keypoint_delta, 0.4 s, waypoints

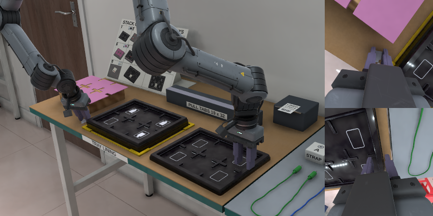R 197 684 1051, 0 100 0, 69 0 -72, 32. L -355 714 1483, 13 90 42, 95 0 -31, 19. Base. Camera 732, -3 42 90, 100 7 0

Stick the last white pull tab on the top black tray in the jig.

R500500500 L504449463502502491513501494
